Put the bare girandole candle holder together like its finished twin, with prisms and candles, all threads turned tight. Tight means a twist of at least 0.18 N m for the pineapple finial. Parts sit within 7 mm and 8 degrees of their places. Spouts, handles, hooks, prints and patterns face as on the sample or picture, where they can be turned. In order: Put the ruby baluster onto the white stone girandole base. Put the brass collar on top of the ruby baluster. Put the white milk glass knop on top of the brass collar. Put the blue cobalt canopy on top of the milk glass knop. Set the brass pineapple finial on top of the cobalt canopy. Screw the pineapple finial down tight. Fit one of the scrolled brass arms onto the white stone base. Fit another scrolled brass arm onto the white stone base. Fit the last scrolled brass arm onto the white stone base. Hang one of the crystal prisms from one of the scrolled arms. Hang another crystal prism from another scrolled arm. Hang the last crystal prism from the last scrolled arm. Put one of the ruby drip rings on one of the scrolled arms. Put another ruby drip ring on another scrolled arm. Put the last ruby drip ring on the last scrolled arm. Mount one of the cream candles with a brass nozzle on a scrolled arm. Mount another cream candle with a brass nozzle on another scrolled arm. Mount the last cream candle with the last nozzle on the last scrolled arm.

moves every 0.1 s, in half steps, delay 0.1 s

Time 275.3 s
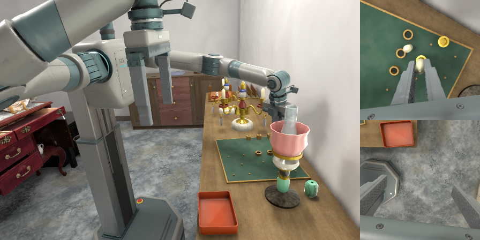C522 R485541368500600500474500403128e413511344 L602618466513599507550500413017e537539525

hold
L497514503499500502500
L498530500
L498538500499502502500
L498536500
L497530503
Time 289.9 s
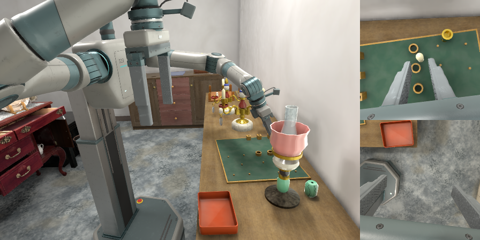C522 R485541368500600500474500403128e412510344 L600621475541591500499500400034e544541555

hold
hold
L499498504
hold
hold
L499498504
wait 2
L509520504
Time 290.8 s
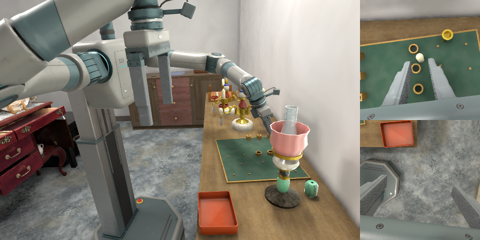C522 R485541367500600500474500403128e412510344 L600621476541591500499500400034e544541555

L519542503
L528566503
L532574503
L527566502e487538464
L521550503
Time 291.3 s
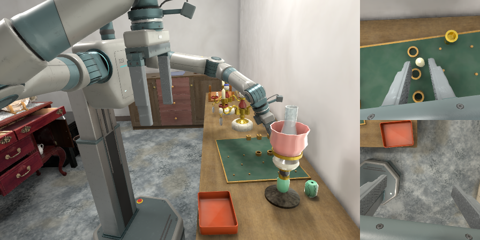C522 R485541367500600500474500403128e412510344 L604630476540592500499500400034e543546552

L511530503500500498500
L505514503
L501504504
hold
hold
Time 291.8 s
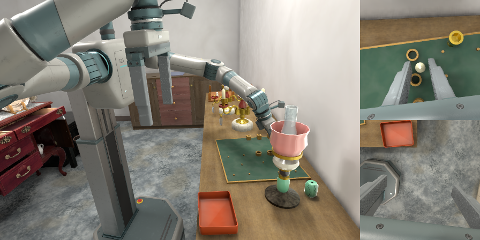C522 R485541368500600500474500403128e412510344 L606636476541591500499500400034e542549549

L499498502500500500466
hold
hold
hold
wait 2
L499472502
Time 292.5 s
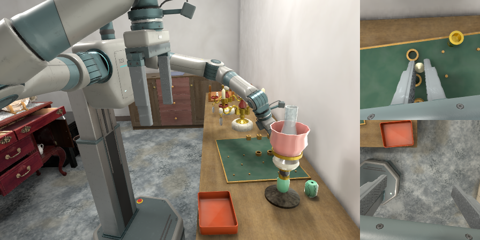C522 R485541367500600500474500403128e412510344 L607636476541591500499500400017e542549549

L501446498
L516422473500510500500
L532416447500520500500
L549424416500532500500
L556438402500538500500
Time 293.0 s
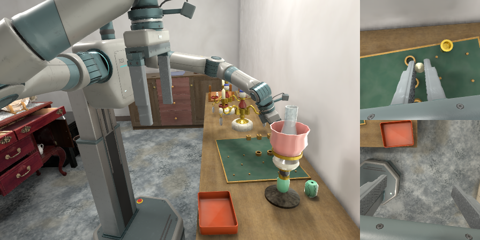C522 R485541368500600500474500403128e412510344 L609625471540591498494500400017e543545548

L552454409500536498500
L540468430500528498500
L525480459499518496500
hold
L503494495
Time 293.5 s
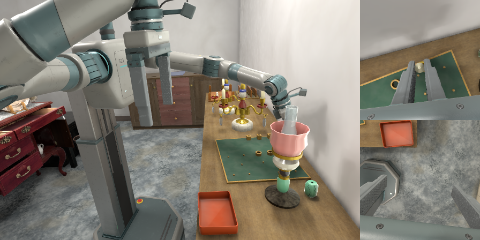C522 R485541367500600500474500403128e412510344 L618618456539591490475500403017e538542530

hold
hold
hold
L496514501
L497530503500498502500
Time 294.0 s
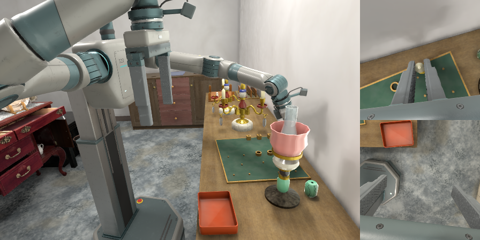C522 R485541367500600500474500403128e412510344 L619618456540591489474500404017e538542528

L497540503
L497536503
L497530503
L497526503
L495528503
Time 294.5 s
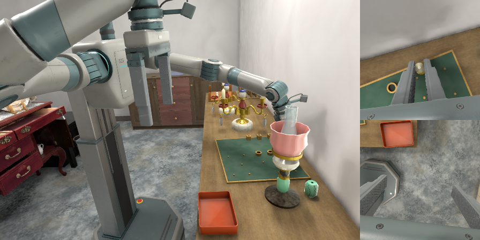C522 R485541367500600500474500403128e412510344 L619624456539592490474500403017e536545525

L497532505
L495542503
L497550503500500500500
L497554503
L497554503
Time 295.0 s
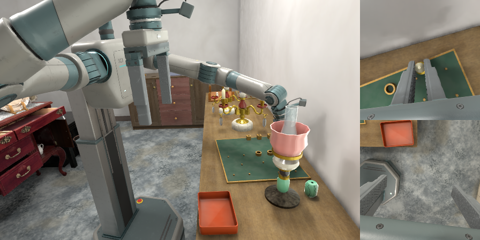C522 R485541368500600500474500403128e413510344 L619628456540591490474501403017e533548521

L493544506
hold
L494546508
hold
hold
